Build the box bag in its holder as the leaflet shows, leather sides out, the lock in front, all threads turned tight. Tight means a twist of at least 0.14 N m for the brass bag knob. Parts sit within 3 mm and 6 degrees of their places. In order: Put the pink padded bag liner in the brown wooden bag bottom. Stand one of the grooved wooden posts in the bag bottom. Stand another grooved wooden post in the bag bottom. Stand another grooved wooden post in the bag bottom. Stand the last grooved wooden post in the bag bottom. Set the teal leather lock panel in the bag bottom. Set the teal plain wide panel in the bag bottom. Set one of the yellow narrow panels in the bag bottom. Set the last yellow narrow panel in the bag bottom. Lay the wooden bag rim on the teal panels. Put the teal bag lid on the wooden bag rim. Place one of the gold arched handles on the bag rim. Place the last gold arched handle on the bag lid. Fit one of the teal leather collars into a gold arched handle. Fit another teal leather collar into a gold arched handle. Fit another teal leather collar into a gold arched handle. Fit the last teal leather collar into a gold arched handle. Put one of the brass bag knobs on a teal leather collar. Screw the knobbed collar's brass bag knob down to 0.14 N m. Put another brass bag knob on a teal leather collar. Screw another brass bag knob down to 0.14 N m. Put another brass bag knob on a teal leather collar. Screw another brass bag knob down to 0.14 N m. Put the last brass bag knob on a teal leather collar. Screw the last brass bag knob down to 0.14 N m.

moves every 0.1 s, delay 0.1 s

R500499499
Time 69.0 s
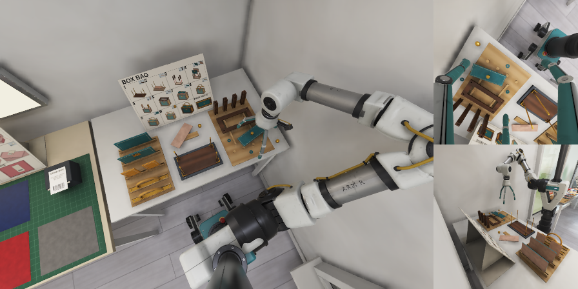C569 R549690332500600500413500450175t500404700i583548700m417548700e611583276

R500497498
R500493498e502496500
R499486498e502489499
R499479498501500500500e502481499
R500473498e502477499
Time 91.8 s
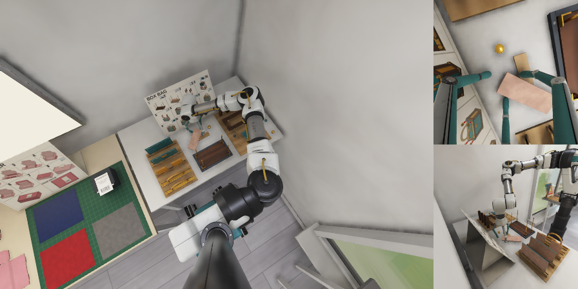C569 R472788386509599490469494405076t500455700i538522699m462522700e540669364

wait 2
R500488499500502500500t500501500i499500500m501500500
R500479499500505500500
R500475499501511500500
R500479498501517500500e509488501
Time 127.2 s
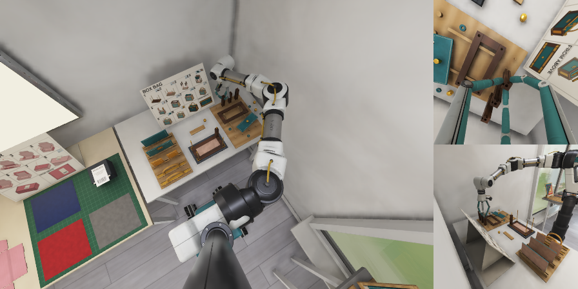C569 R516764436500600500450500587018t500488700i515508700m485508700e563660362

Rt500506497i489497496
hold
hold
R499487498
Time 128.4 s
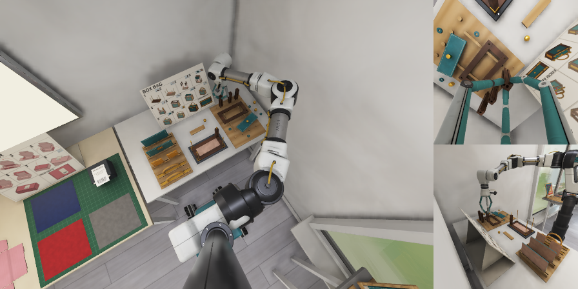C569 R510751426500600501430499571016t500490698i514509700m485508700e571655360

R472479452499476500500e507490497
R472479452499476500500e505492498
R472480452499476500500e504492498
R472480452499476500500e501490499
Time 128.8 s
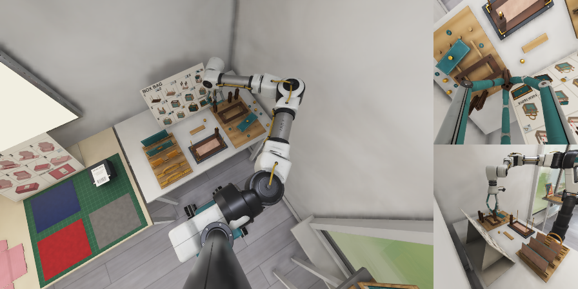C569 R500745411500600501413500549016t500490698i514509700m485508700e574651359

R472480452499476500500
R472480452499476500500
R472479452500476500500
R472479452500476500500
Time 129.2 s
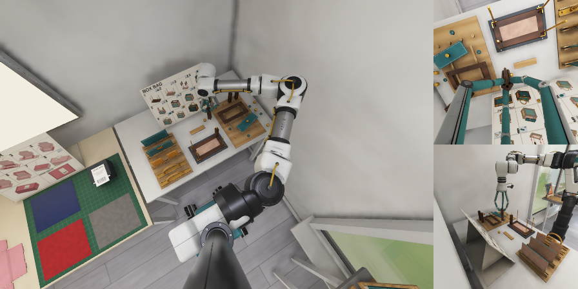C569 R491738395500600500403500523016t500490698i514509700m485508700e574647359

R472479452500476500500
R472479452499476500500
R472480452499476500500e485490504
R473480452499476500500e483489504
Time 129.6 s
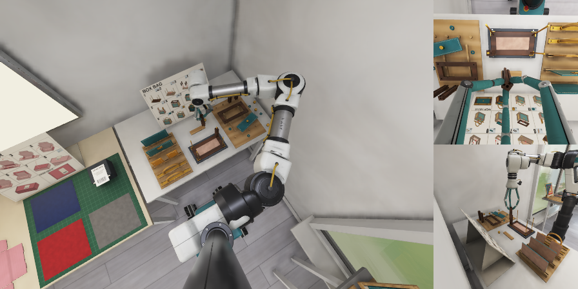C569 R482731380499600500400500495016t500490698i514509700m485508700e570645360

R472480452499476500500e482487504
R473483453499477500500e480489504
R474487455500478500500
R478493461500481500500
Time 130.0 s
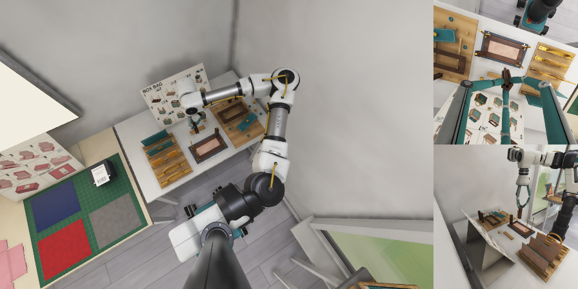C569 R473726365499600500405499468016t500490698i514509700m485508700e564641361

R483497469500485500500
R489499481
R495500490499496500500
hold
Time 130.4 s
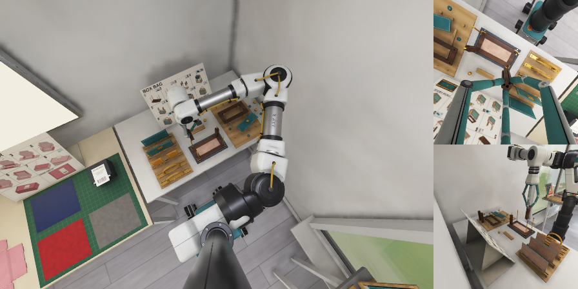C569 R467724354500600500413500451016t500490698i514509700m485508700e557639363

R500499498
R500498499500500501500
hold
R499499499
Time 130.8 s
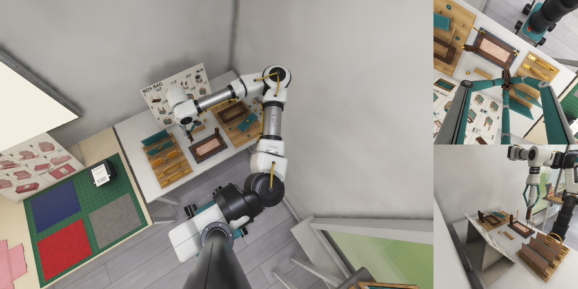C569 R467724353500600499413499450016t500490698i514509700m485508700e557640363

hold
R499500499500499502500
R500501498501498506500
R502503498501497507500
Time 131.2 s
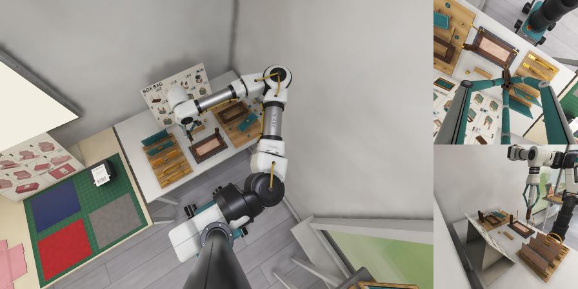C569 R466724354498600499414498450016t500490698i514509700m485508700e558640363

R502505498
R501506499
R499507498500500501500
R499506498
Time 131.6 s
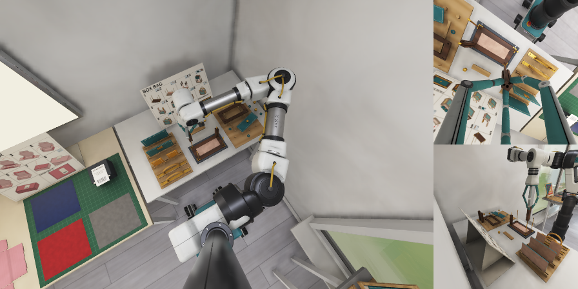C569 R466726354493600500415493447016t500490698i514509700m485508700e562642362

R499506498
R500506498
R499506499
R499505499
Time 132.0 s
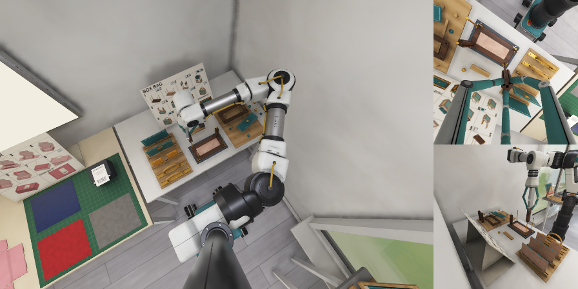C569 R466729353492600500415493448016t500490698i514509700m485508700e562644362

hold
hold
R500499498
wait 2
R500509498
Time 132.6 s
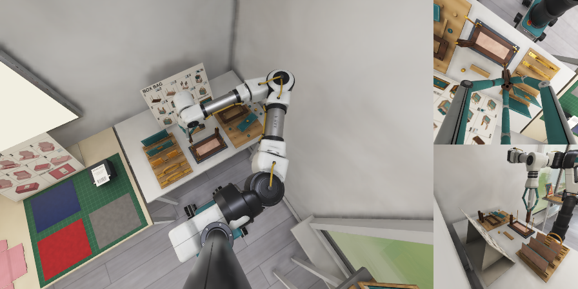C569 R466730353492600500415493448016t500490698i514509700m485508700e562644362

R499520498
R500531498500500499500e499514502
R499535499e497516501
R499536499e497516502
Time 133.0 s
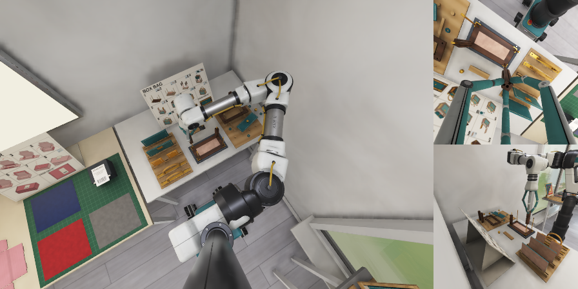C569 R466736353492600499415493448016t500490698i514509700m485508700e561648363

R500538498
R500536499
R500536499
R500533499
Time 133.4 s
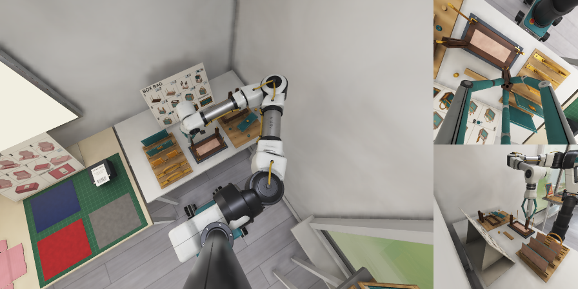C569 R466748353493600499415494448016t500490698i514509700m485508700e559653363

R500527499
R499517498
R499508498
hold
